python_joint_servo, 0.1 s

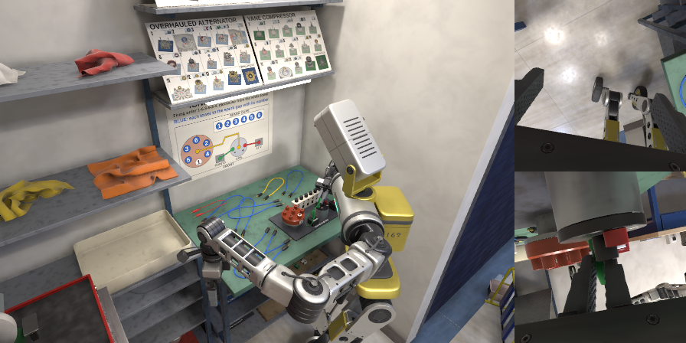R joints 38 119 -119 108 10 69 13, 101 -378 98, 45 81 -39, -88 48 -1, 10. L joints 106 48 -92 84 -80 101 -144, 495 279 269, 0 0 -100, 0 -100 0, 110. Torso joints 410. Base. Camera 342 911 1043, 4 -86 -52, -100 -5 -1
right.servo_j([0.658, 2.071, -2.082, 1.888, 0.174, 1.207, 0.219])
right.gripper.move(0.010)
left.servo_j([1.845, 0.836, -1.606, 1.460, -1.405, 1.758, -2.505])
left.gripper.move(0.110)
torso.move(0.410)
base.move(0.000, 0.000, 0.000)

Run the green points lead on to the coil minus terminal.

right.servo_j([0.650, 2.078, -2.071, 1.903, 0.167, 1.174, 0.226])
right.gripper.move(0.000)
left.servo_j([1.847, 0.833, -1.605, 1.457, -1.404, 1.761, -2.504])
torso.move(0.409)
